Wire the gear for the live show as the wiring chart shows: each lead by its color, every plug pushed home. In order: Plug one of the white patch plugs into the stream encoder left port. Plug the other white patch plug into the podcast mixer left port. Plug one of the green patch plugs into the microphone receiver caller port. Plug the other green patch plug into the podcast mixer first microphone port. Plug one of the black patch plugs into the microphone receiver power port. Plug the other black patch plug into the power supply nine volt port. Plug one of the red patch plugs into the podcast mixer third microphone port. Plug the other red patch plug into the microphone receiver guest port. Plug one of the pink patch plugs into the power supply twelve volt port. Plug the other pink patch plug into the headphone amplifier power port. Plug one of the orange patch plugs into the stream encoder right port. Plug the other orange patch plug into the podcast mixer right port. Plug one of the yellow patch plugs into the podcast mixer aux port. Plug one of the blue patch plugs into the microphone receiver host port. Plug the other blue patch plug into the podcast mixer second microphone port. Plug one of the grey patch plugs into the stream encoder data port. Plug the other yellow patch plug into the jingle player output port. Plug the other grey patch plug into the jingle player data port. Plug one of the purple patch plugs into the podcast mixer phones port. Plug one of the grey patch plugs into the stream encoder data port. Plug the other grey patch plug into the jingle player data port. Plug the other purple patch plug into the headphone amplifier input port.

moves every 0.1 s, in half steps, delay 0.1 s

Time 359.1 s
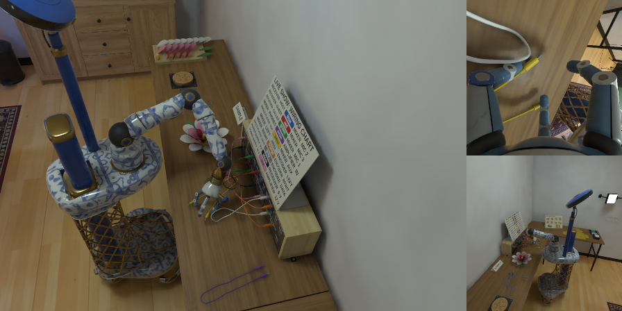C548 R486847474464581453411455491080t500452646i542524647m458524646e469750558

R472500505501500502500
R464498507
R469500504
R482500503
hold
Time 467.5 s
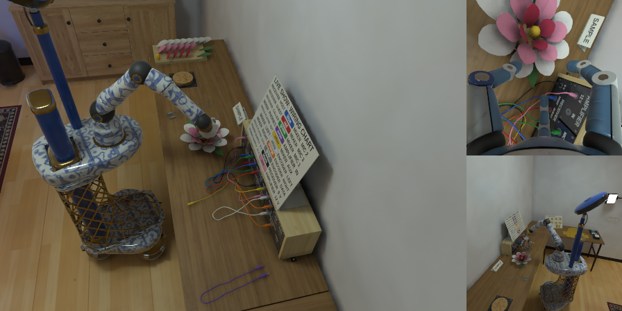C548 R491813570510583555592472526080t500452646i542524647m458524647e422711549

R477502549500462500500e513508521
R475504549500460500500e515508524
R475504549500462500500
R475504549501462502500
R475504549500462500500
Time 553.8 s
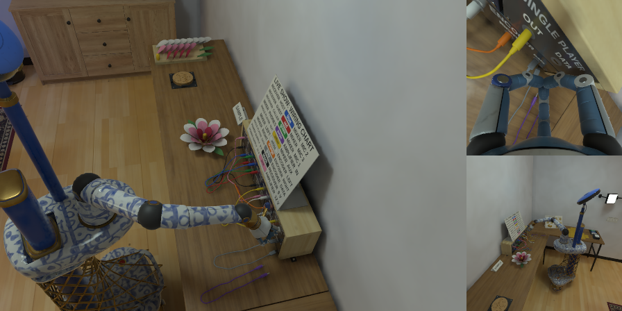C548 R560826430554583512544484412000t500491632i506503632m493503632e450752405

R504504498
R502504499
R502504499t500503499
R503504497
R503504497
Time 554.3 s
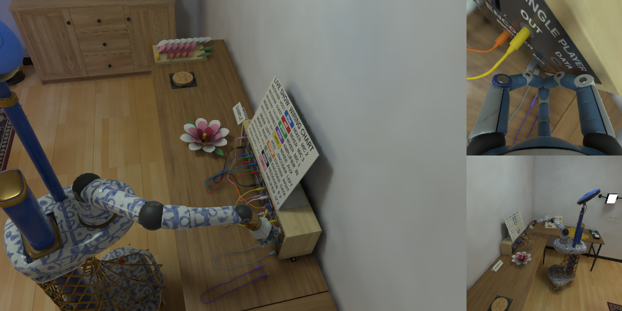C548 R561827430554583512544484412000t500492633i506503632m493504632e450753406

R502504499
R502504499
R502504499
hold
R500500500
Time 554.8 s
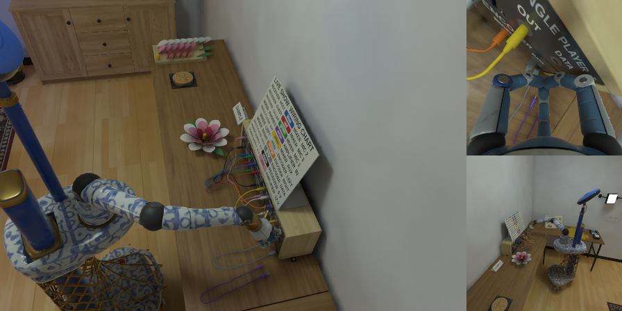C548 R561828429554583512544484412000t500492633i506503632m493504632e450754406

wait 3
R503500501
R507500501503500501500
R507500501508500503500
R506500500512500504500
R506500498514500503500
hold
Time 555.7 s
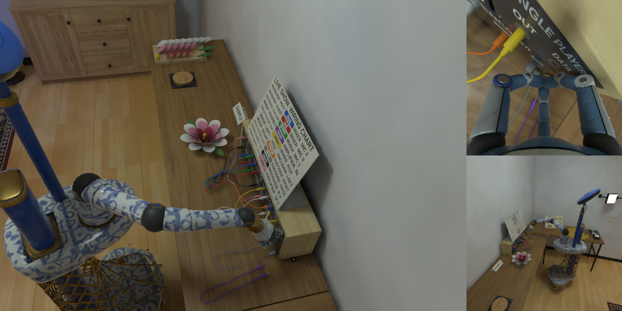C548 R563828430552584517545490411000t500492633i506503632m493504632e452759406

R503498501493500499500
R502498504480500493500
R503496507473500492500
R500496506475500493500
R502496506481500495500i499499499
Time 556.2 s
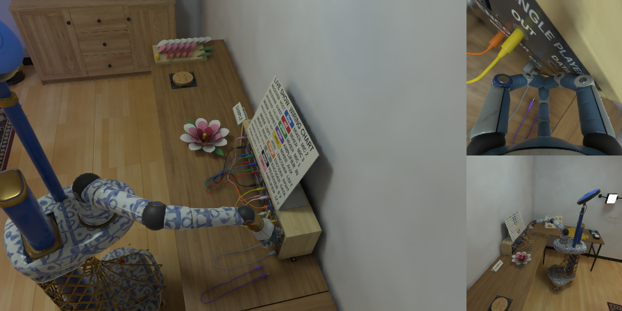C548 R563828430556583506544477413000t500492633i505504632m492504633e452753409

R502496506491500499500
R503496503508500503500
R505496502520500507500m502498498
R508496499525500507500i500499499
R510496498520500507500t500502498m502499498
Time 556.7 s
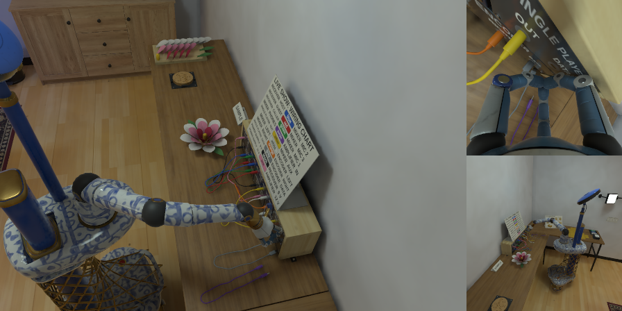C548 R563827431555583510544482412000t500491633i504503632m492503633e452756408

R510496498506500504500
R511496500492500501500t500502498
R510494502487500499500
R510494504
R511494506499498503500i502500499
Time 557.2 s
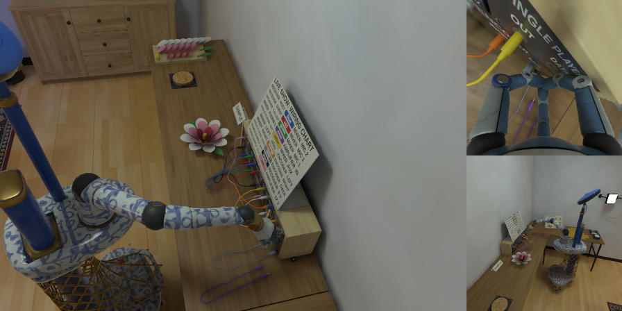C548 R564827430556582510543482412000t500491633i503503632m490503632e452755408

R513496505502498506500t500502499m503499498
Rt500501499m503499498
R503502501500500500500
hold
hold
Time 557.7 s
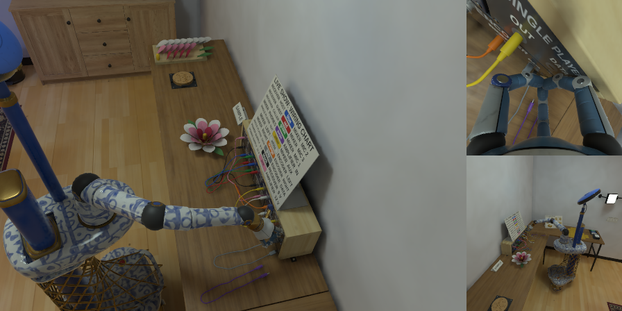C548 R564828430558581512543483411000t500491633i504503631m490503632e451755407

hold
hold
hold
hold
R503496503498498505500
R503494503499498507500
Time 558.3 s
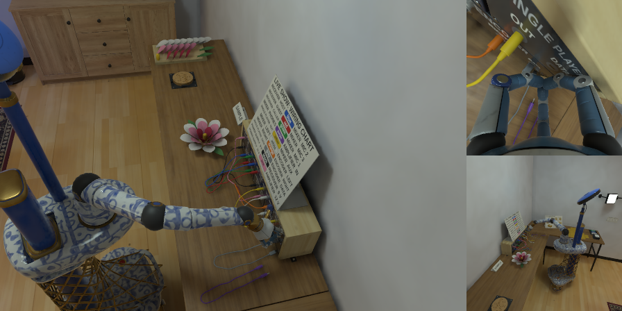C548 R564828430556582512543483412000t500491632i504503631m491503632e452755407

R504492505499498507500
R504490505499498507500
R507490506i502500500
R511492506
R514492507m502500499
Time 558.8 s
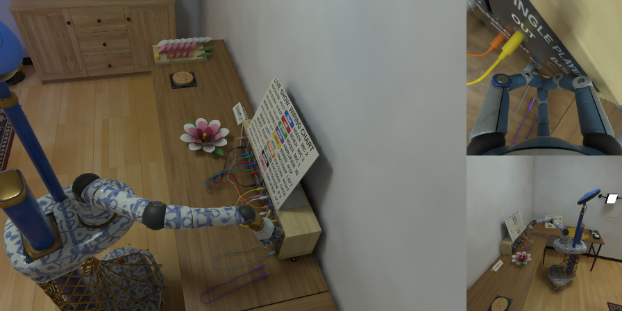C548 R564827430554583512544484412000t500491632i502503631m490503632e452756408

R516494506
Ri504500500
Ri505500499
hold
hold
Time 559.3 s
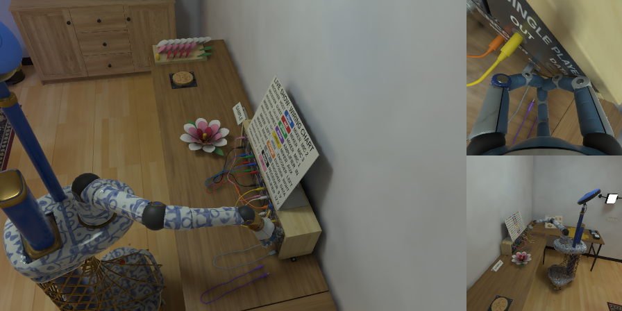C548 R564827430555582512544484412000t500490632i501503631m489502632e452756408

R499492503497498508500
R486490502496498510500t500501499
R476488499
R471488497
R481498495m501499499
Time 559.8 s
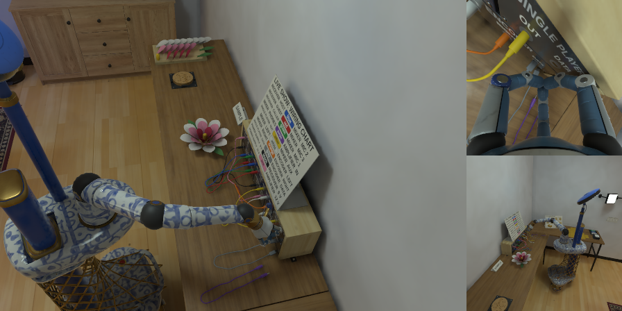C548 R560826430552584511545484412001t500491632i506504631m491503632e450752406

R492500497t500504497i496497497m505497496
R497500499499500503500t500502501i502500502m501500501
hold
Rt500502501i502500502
R496498500i501499501m502499500
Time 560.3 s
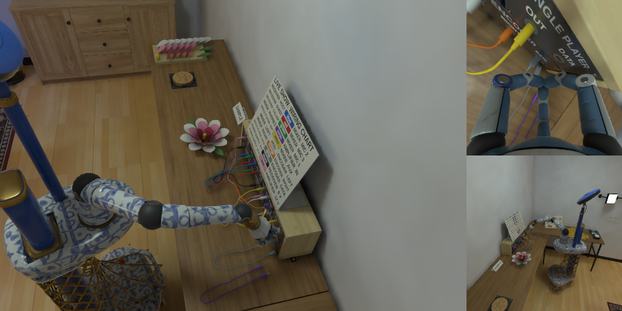C548 R559826430551585511545484412001t500492633i507504632m491503633e450752405

R491498499t500501498i501499499m501499498
R492494501i501499498
R497490503500502500500t500502498m501499498
R500490506
R502490506502504499500i500499500
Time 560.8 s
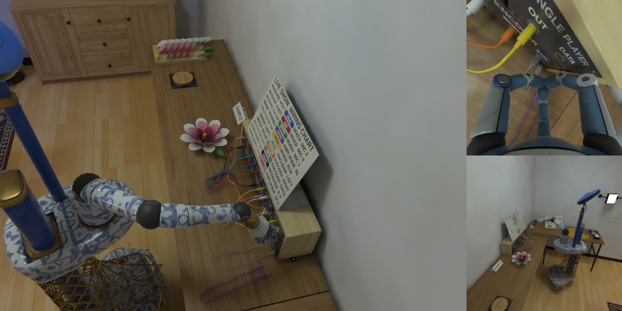C548 R558824430551585510544484412001t500492632i508504631m492503632e449750405

R502488506t500501500i503500502m499500501
R502488506t500503500i501499502m501498501
R502492504500502500500
Ri499498501m503497500
Ri498498500
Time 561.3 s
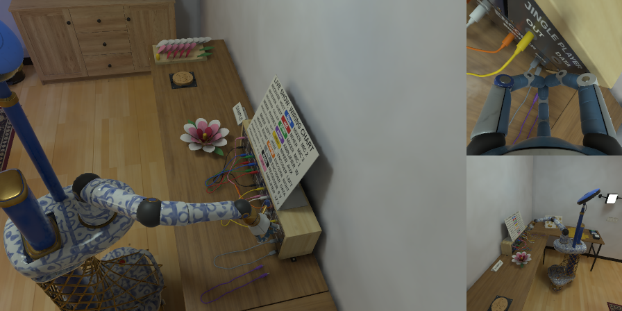C548 R558822431552585510542484411001t500493634i509504633m492503634e449749406

Rt500502499i497497500
Rt500502498i499499498m502498497
Rt500503497i499498497m503498496
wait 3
R500500500m502498498
R502504499
R504506498
R504504498502500499500
R501504497
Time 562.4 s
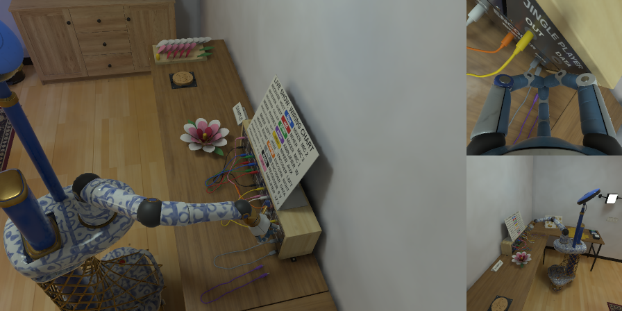C548 R559823431552585510542485411000t500493633i508503632m492503632e449750406

R501504497
R504504498t500502498
R504504498m502498498
R502504499
R501504497
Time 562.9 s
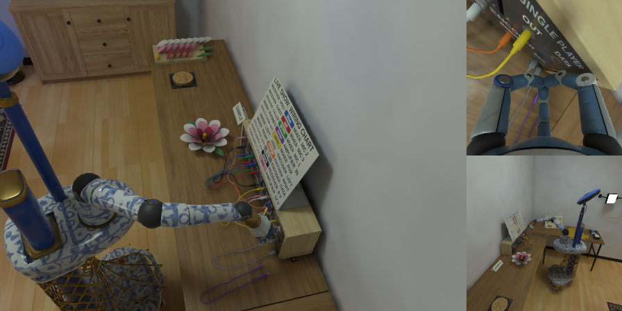C548 R559824430552585510542485411000t500493632i508503632m492503632e450751406

R502506499
R502506499
R504504498t500502499m501499499
R503504497
R502504499
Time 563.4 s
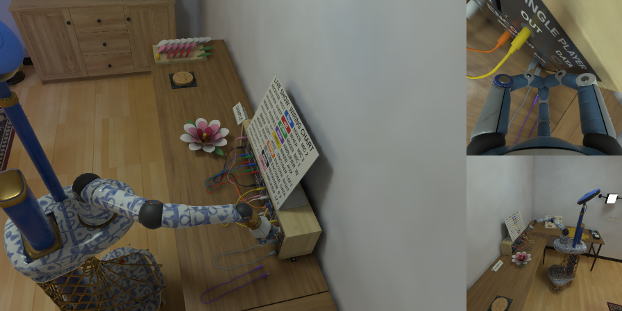C548 R560826430552585510542485411000t500493633i508503632m492503632e450752406

R502504499
R502504499
R504504498
R502504499
hold
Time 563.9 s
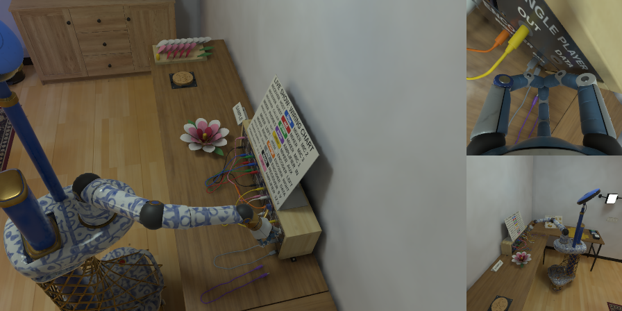C548 R561827430552585510542485411000t500493633i508503632m492503632e451753406

hold
hold
R502500499
R504500500i498498499
R505498502503500501500
R506498500510500502500
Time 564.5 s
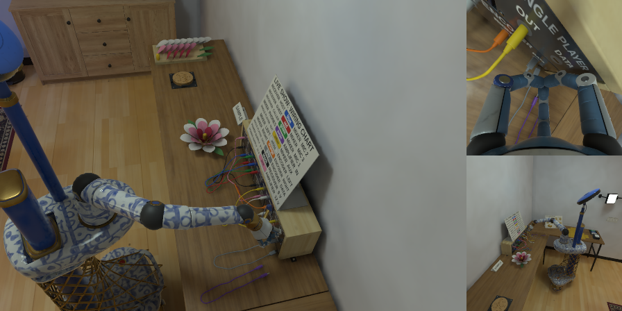C548 R561827430552585511542485411000t500493633i508503632m492503632e451754407

R506500498514500503500
R505502496516500502500
R504500500507500501500
R503498503490500498500
R502496506478500494500
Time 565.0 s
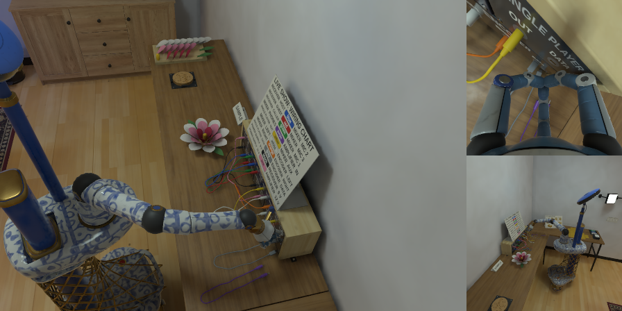C548 R562827430550585518542494410000t500493633i508503632m492503632e452758407

R500496506474500494500
R502496506474500496500
R502498506479500496500
R504498505493500499500i500498499
R503498503510498502500
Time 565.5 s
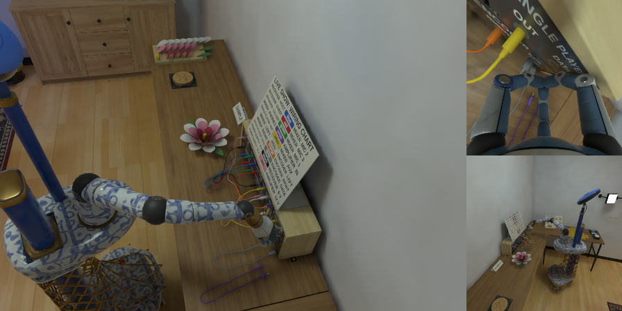C548 R563827430555584501541474413000t500493633i507503632m492503632e452751411

R505498502520498507500t500501498m502498498
R507498497525500509500
R510500498518500507500i500500499
R510502498503500503500i501501499
R512502502492500501500t500502499
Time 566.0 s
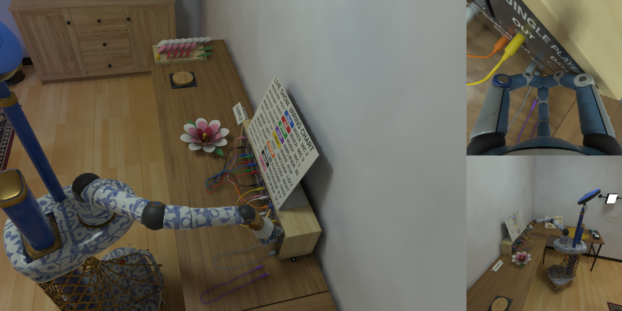C548 R563826431553584514542489410000t500491632i507501632m492502632e452756407

R512502504487500501500
hold
R513502505498500505500i502501499m503498499
R513502505503500507500
Rt500501499
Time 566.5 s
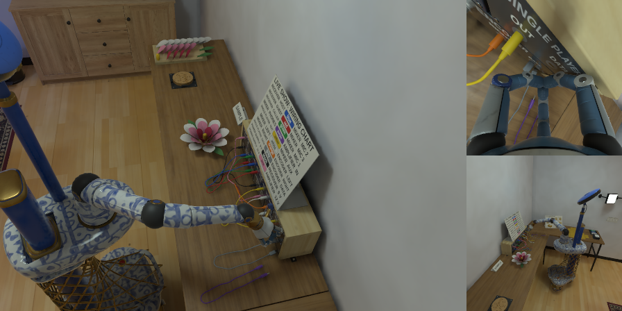C548 R563826430555583510541483410000t500491632i506502631m492502632e452755408

R504504500500500500500
hold
hold
hold
hold
